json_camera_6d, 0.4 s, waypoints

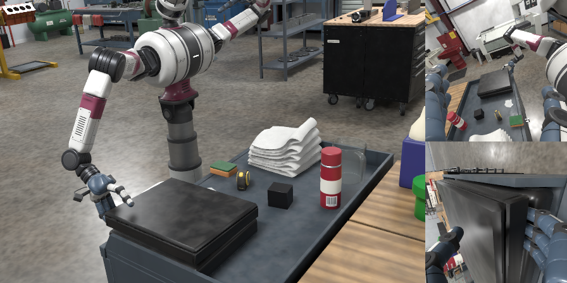R -276 220 1376, 68 70 -22, -46 65 61, 80, tips 0 -56 145, 23 43 147, 0 41 147, -23 40 147. L 86 -557 1777, -50 55 -67, -68 23 70, 126, tips 0 76 145, 23 -74 147, 0 -74 147, -23 -74 147. Camera 813, -8 -92 -39
{"right": {"position": [-0.276, 0.220, 1.376], "rotation": [-0.566, 0.311, -0.763, -0.464, 0.645, 0.607], "gripper": 0.080, "thumb": [0.000, -0.056, 0.145], "index": [0.023, 0.043, 0.147], "middle": [0.000, 0.041, 0.147], "ring": [-0.023, 0.040, 0.147]}, "left": {"position": [0.086, -0.557, 1.777], "rotation": [-0.537, -0.804, -0.257, -0.679, 0.230, 0.697], "gripper": 0.126, "thumb": [0.000, 0.076, 0.145], "index": [0.023, -0.074, 0.147], "middle": [0.000, -0.074, 0.147], "ring": [-0.023, -0.074, 0.147]}}

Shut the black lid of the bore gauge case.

{"right": {"position": [-0.299, 0.220, 1.394], "rotation": [-0.567, 0.315, -0.761, -0.472, 0.633, 0.614], "gripper": 0.106, "thumb": [0.000, -0.055, 0.145], "index": [0.023, 0.066, 0.144], "middle": [0.000, 0.069, 0.144], "ring": [-0.023, 0.072, 0.143]}, "left": {"position": [0.085, -0.557, 1.775], "rotation": [-0.538, -0.803, -0.258, -0.679, 0.230, 0.698], "gripper": 0.126, "thumb": [0.000, 0.076, 0.145], "index": [0.023, -0.074, 0.147], "middle": [0.000, -0.074, 0.147], "ring": [-0.023, -0.074, 0.147]}}
